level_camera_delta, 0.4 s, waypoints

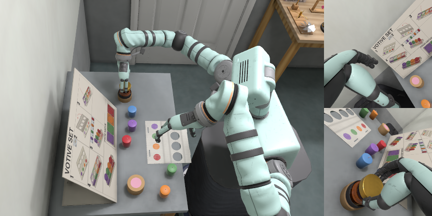R -44 993 821, 1 100 0, -4 0 -100, 43, tips 13 11 105, 20 67 105, 5 66 105. L 122 687 404, 0 100 0, 99 0 14, 81, tips 13 10 103, 18 -89 104, 3 -90 105. Camera 1881, 10 81 58, 99 -12 0

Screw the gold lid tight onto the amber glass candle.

R499524501500500501485t501521496i499489499m500489497 L500500501500500500500
